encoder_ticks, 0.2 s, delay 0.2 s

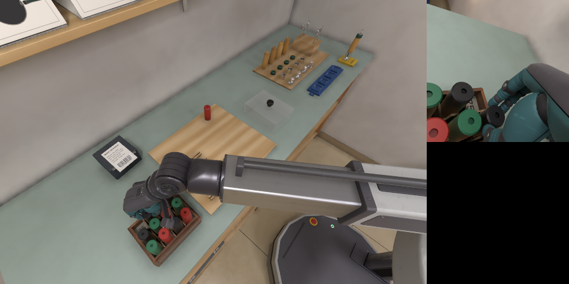R joints -34 89 217 9 -54 -11, 688 486 966, -3 2 -100, 72 69 -1, 22, tips 15 28 122, 24 65 123, 6 66 123, -8 28 65, -17 31 56. Torso joints 676. Base. Camera 438 480 1538, 39 -43 -81, -74 -67 0
1657,3064,217,2148,1435,1917,22,15,28,122,24,65,123,6,66,123,-8,28,65,-17,31,56,676,0,0,2048

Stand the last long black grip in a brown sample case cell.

1656,3064,217,2143,1437,1926,29,15,24,122,24,69,123,6,69,123,-7,28,65,-17,31,57,676,0,0,2048
